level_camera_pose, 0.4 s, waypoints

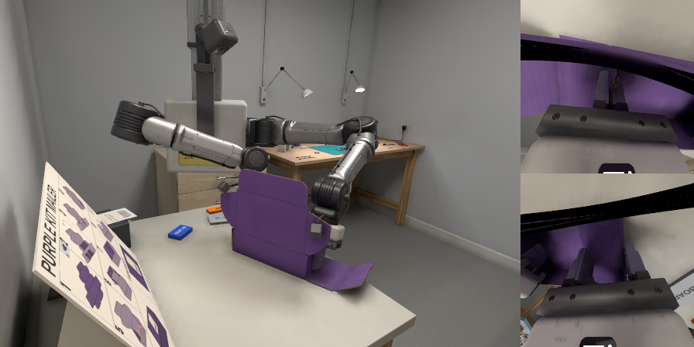R -10 372 761, 0 93 -38, -82 22 53, 51. L 151 417 650, -17 95 -26, -84 0 54, 3. Base. Camera 437, 1 29 96, 100 -4 0
R497593440500593462418522553051 L538604412483595474416500554003 B500500500

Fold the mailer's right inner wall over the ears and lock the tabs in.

R496597441483595474416500555022 L538607413482595474416499554000
